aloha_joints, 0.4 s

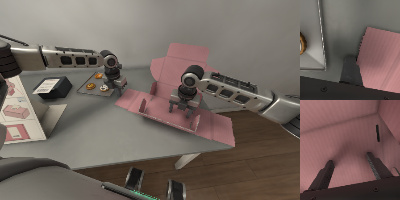R joints 73 22 -83 95 74 -92 81, 427 -45 15, 1 0 -100, -15 -99 0, 72. L joints 96 53 -113 92 93 -72 30, 472 298 12, 0 0 -100, -13 -99 0, 0. Torso joints 325. Base. Head 15 48. Camera 114 20 417, 65 17 -74, 25 -97 0
[1.669, 0.923, -1.970, 1.599, 1.621, -1.253, 0.529, 0.00, 1.269, 0.378, -1.442, 1.665, 1.291, -1.611, 1.412, 0.65, 0.325, 0.000, 0.000, 0.000, 0.258, 0.830]

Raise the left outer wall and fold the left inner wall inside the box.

[1.673, 0.921, -1.961, 1.599, 1.629, -1.264, 0.522, 0.00, 1.257, 0.377, -1.452, 1.654, 1.280, -1.597, 1.407, 0.65, 0.324, 0.000, 0.000, 0.000, 0.257, 0.829]
